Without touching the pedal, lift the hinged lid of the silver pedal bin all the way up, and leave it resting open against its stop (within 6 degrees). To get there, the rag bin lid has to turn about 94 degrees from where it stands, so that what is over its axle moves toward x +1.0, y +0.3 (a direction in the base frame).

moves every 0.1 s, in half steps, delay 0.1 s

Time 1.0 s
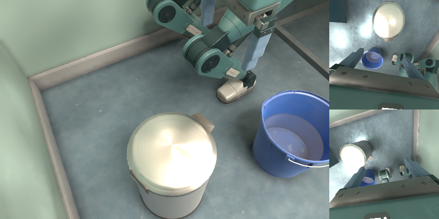C557 R455573390500600500454500589110e449523465 L524577333500600501454500589110e598533334

hold
L503510505503494501500
L508528514508484502500
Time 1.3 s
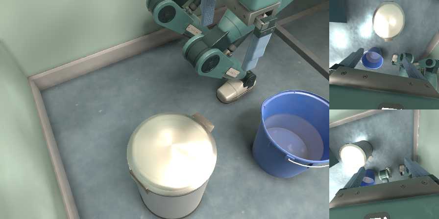C557 R456573390500600499454500589110e449523465 L524577333500600501454500589110e598533334

L511546521512474505500e519568522
L513556525514468506500e527564529
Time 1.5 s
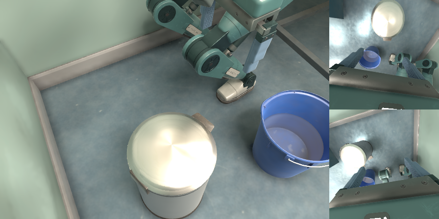C557 R455573390500600500454500589110e449523465 L526582336498600506444494583110e600543337

L514558526515468508500e530568539
L514560526516468509500e532572547
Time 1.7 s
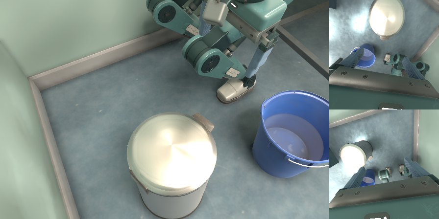C557 R455573390500600500454500589110e449523465 L527589339494599511435488575110e603550341

L513560525517466511500
L511560524517466511500
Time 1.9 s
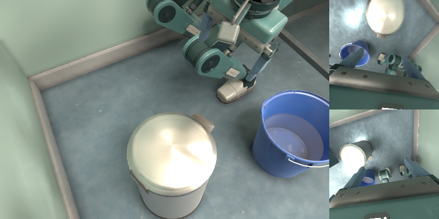C557 R455573390500600500454500589110e449523465 L529595342489598517426480565110e607558347

L510558522516468512500
L510558522514468513500
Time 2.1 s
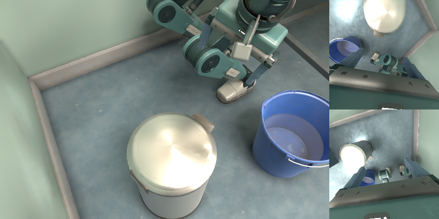C557 R455573390500600500454500589110e449523465 L530600344484597520421475557110e608561350

L509558520513468516500
L508560519511468517500
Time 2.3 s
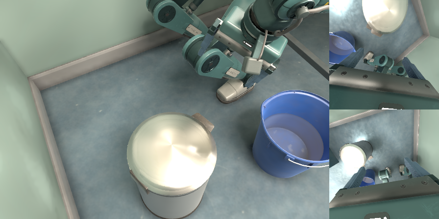C557 R455573390500600500454500589110e449523465 L531608347474594523416466542110e614570362

L507560517509466518500
L506558515509466518500
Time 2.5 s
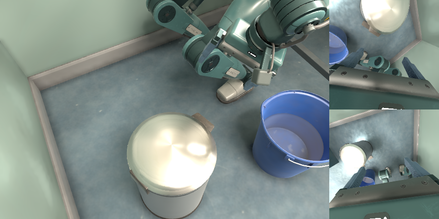C557 R455573390500600500454500589110e449523465 L532613348467592523414461533110e615572367

L505558513507468517500
L503556510505468518500
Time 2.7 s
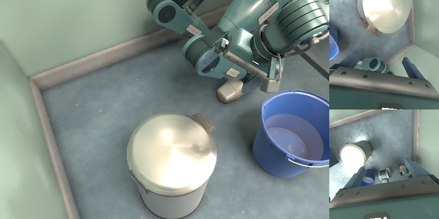C557 R455573390500600500454500589110e449523465 L532620350458588521413454520110e618577376

L503556510505466518500
L504556507504464516500
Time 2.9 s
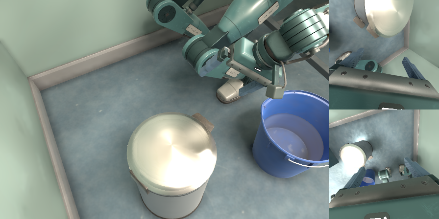C557 R455573390500600500454500589110e449523465 L533627351448584515415447505110e619581390

L503556505503464514500
L501556502501466515500
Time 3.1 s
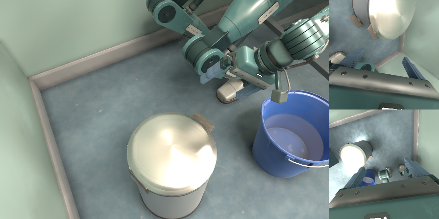C557 R455573390500600500454500589110e449523465 L533634352442581509419442493110e618583399

L500556500500466516500
L500554500500464513500
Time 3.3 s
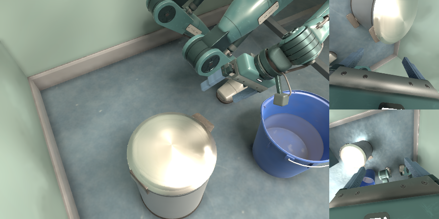C557 R455573390500600500454500589110e449523465 L533640352436577501424437483110e616585407

L501552497500462513500
L499554494499462512500
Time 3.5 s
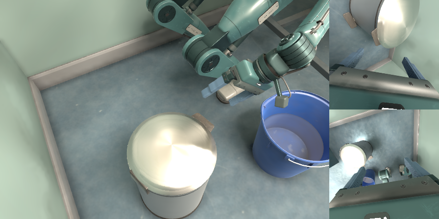C557 R455573390500600500454500589110e449523465 L533644352434575495428435475110e615586411

L495554491499464512500
L494552489499464512500e463514538
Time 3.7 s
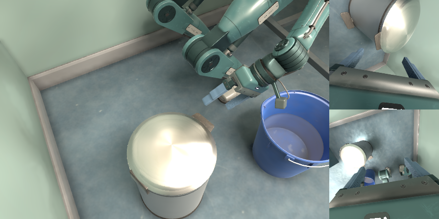C557 R455573390500600500454500589110e449523465 L532652351432571483437431464110e609589420

L496546488500468509500e478508519
L494536489501474506500e492504502
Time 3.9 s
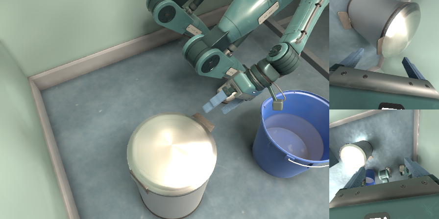C557 R455573390500600500454500589110e449523465 L532656351432569476444429458110e607590422

L496522493500482504500e498502496
L498508496
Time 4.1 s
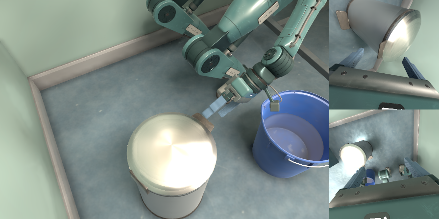C557 R455573390500600500454500589110e449523465 L531660349433567469450428452110e606590422

hold
hold
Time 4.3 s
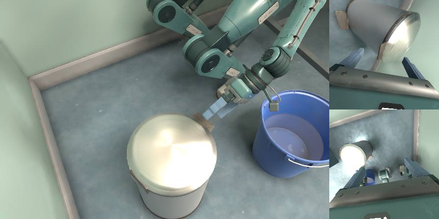C557 R455573390500600500454500589110e449523465 L531660349433567469450428452110e606590422

L472510486502500499500e489512474
L446520472502498499500e471526459
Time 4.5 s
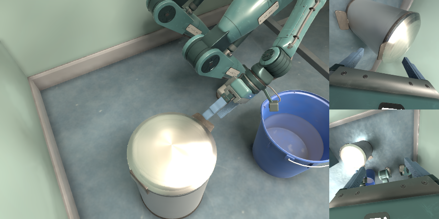C557 R455573390500600500454500589110e449523465 L531660349433567469450428452110e606590422

L445518468
L458508473
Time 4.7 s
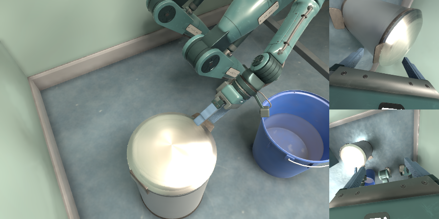C557 R455573390500600500454500589110e449523465 L523663345433568469450428451110e601595416

L473498480
L484490488
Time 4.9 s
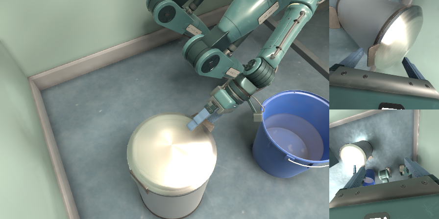C557 R455573390500600500454500589110e449523465 L520663343433568469450428451110e599596415

L495476496
L499462498
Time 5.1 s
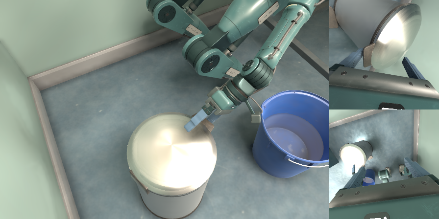C557 R455573390500600500454500589110e449523465 L518662342433568469450428451110e597596414

L500454500e514492509
L497446499497498499500e520490503
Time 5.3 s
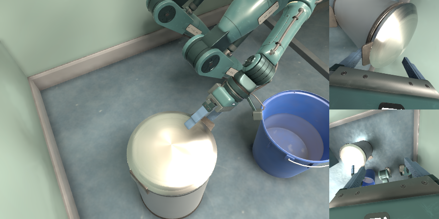C557 R455573390500600500454500589110e449523465 L519656342434568469450429451110e598596415

L495434498e513494507
L490422494497496499500e506496506
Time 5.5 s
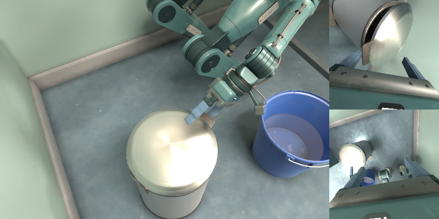C557 R455573390500600500454500589110e449523465 L518649341434568467450428451110e600595416

L483408486496494497500e494502501
L475400479495494498500
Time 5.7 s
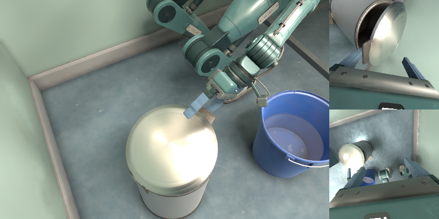C557 R455573390500600500454500589110e449523465 L517642341435568466450428451110e600595416

L468398470495496498500
L460402463495496498500
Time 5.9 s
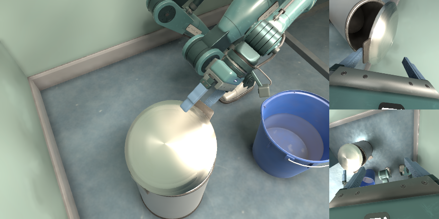C557 R455573390500600500454500589110e449523465 L514628337437568463450428452110e596597414

L454408457495494498500
L451414451495494498500
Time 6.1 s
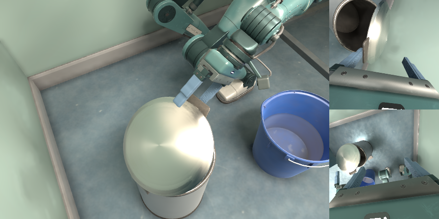C557 R455573390500600500454500589110e449523465 L509618332439568460450428452110e590599408

L446420445496494497500
L441426441496494497500
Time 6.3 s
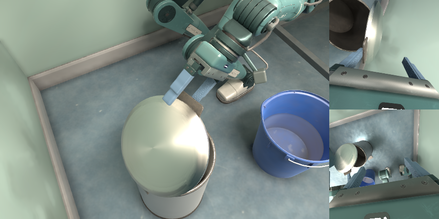C557 R456573390500600500454500589110e449523465 L503609326440568458451427452110e582601400

L435436435495494498500
L432446432495494498500
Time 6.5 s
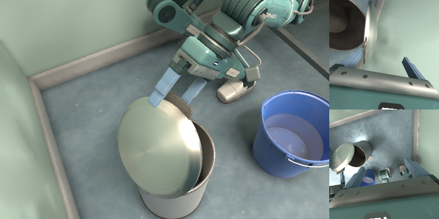C557 R455573390500600500454500589110e449523465 L498604321442568456451427452110e577602395

L428454430495494498500
L428462430495494498500e427474428
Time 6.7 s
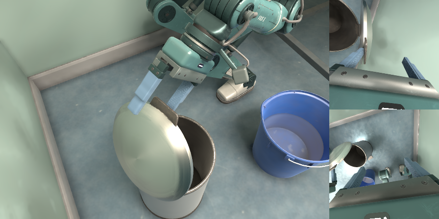C557 R455573390500600500454500589110e449523465 L488597312444568453451427452110e563600382

L435474433496494497500
L443484440496496497500
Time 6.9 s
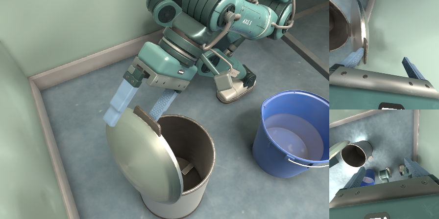C557 R455573390500600500454500589110e449523465 L480594304446568451452427452110e556596375

L451492451497498499500
L461498462497498499500
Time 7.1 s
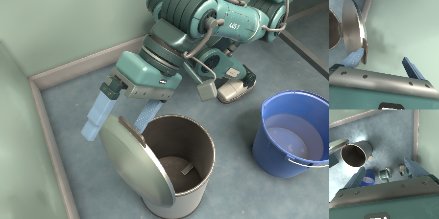C557 R455573390500600500454500589110e449523465 L475593299447568450452427452110e551593371

L472500474497498499500
L483500484498498501500
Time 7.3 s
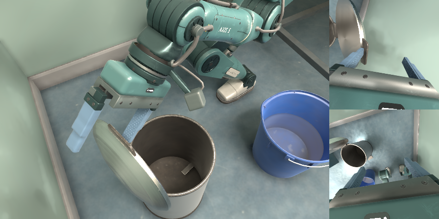C557 R455573390500600500454500589110e449523465 L472593296447568449451427453110e549592370

L492500493
hold
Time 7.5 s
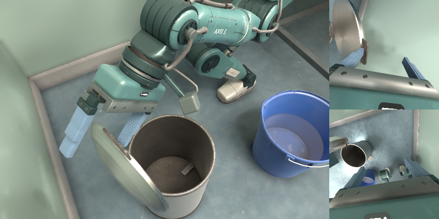C557 R455573390500600500454500589110e449523465 L470593295447567448452426453110e547591369

hold
L515482515
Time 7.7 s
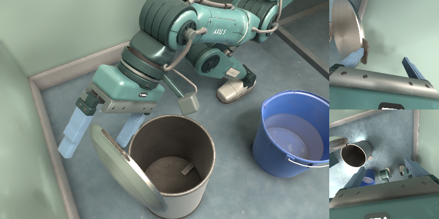C557 R455573390500600500454500589110e449523465 L470593295447567448452426453110e547591369

L530460531
L545442546
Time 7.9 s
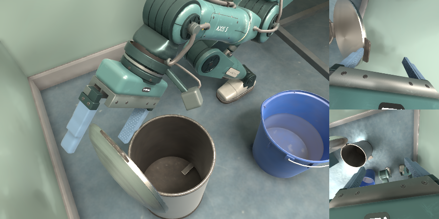C557 R455573390500600500454500589110e449523465 L473590297447567448452426453110e547592369

L552436551
L550440550e519504497
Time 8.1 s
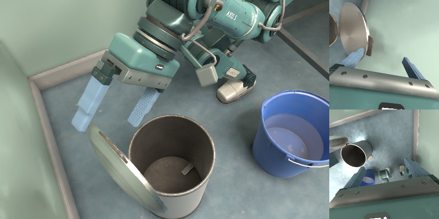C557 R455573390500600500454500589110e449523465 L478583302447567448452426453110e549593370

L541450542
L524472523
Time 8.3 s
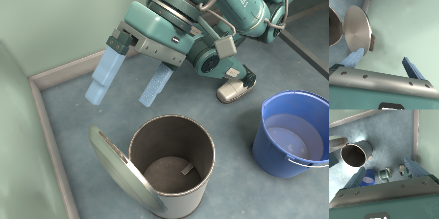C557 R455573390500600500454500589110e449523465 L483577307447567448452426453110e551593370

L508490507
hold
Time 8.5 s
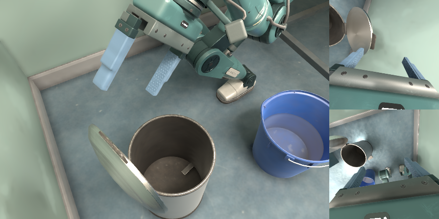C557 R455573390500600500454500589110e449523465 L485575309447567448452426453110e552593370

hold
hold
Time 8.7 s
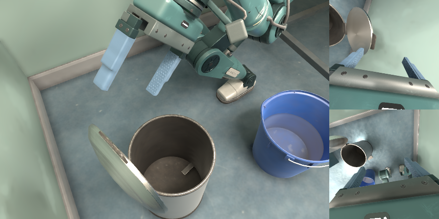C557 R455573390500600500454500589110e449523465 L485575309447567448452426453110e552593370

hold
hold
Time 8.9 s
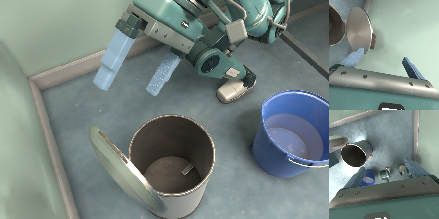C557 R455573390500600500454500589110e449523465 L485575309447567448452426453110e552593370

hold
hold
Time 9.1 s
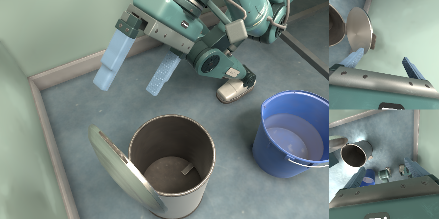C557 R455573390500600500454500589110e449523465 L485575309447567448452426453110e552593370

hold
hold
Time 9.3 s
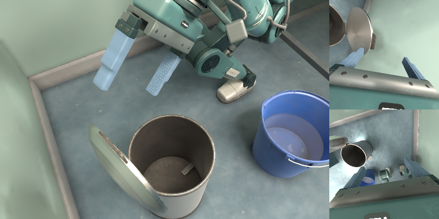C557 R455573390500600500454500589110e449523465 L485575309447567448452426453110e552593370

done
